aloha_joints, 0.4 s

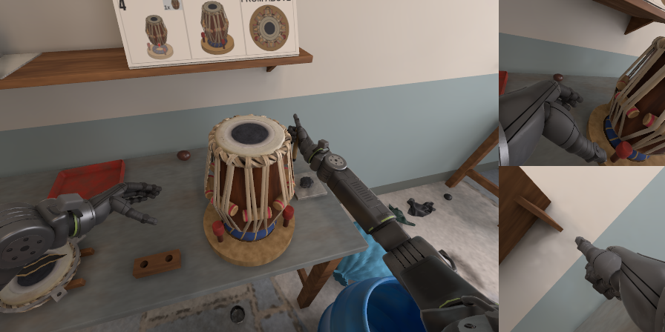R joints 28 36 -21 77 136 -12 -6, 681 -265 896, 54 84 7, 84 -54 8, 0, tips 56 79 67, 19 39 52, 4 37 51, -10 36 50, -25 40 57. L joints 25 58 -26 132 65 -51 73, 452 112 918, -4 -81 -58, -100 0 6, 76, tips 13 5 104, 17 -83 106, 3 -83 105, -11 -84 102, -23 -84 88. Torso joints 613. Base. Head -14 43. Camera 134 -20 1289, 71 -18 -68, -24 -97 0
[0.431, 1.005, -0.451, 2.299, 1.138, -0.890, 1.280, 0.94, 0.013, 0.005, 0.104, 0.017, -0.083, 0.106, 0.003, -0.083, 0.105, -0.011, -0.084, 0.102, -0.023, -0.084, 0.088, 0.486, 0.632, -0.360, 1.347, 2.377, -0.206, -0.096, 0.00, 0.056, 0.079, 0.067, 0.019, 0.039, 0.052, 0.004, 0.037, 0.051, -0.010, 0.036, 0.050, -0.025, 0.040, 0.057, 0.613, 0.000, 0.000, 0.000, -0.245, 0.748]

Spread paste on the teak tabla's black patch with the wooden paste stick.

[0.433, 1.003, -0.453, 2.297, 1.137, -0.892, 1.280, 0.94, 0.013, 0.005, 0.104, 0.018, -0.084, 0.106, 0.003, -0.083, 0.105, -0.011, -0.084, 0.102, -0.023, -0.084, 0.088, 0.175, 0.684, -0.114, 1.561, 2.439, -0.406, -0.161, 0.00, 0.054, 0.080, 0.067, 0.019, 0.039, 0.051, 0.004, 0.038, 0.048, -0.010, 0.037, 0.049, -0.025, 0.040, 0.056, 0.613, 0.000, 0.000, 0.000, -0.246, 0.747]
